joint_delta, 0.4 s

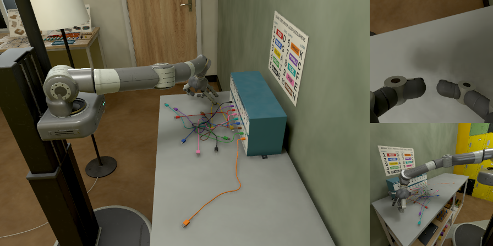R joints -11 95 76 55 132 -67 -89, 588 558 39, -12 42 -90, 95 -20 -22, 13, tips 0 -19 158, 30 125 157, 0 17 160, -30 126 156. Torso joints 891. Base. Camera 510 -1015 893, 0 83 -55, 100 -4 -5

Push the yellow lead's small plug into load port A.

R425514518413519472469499t500500500i500500500m500500500r500497502 B500500500
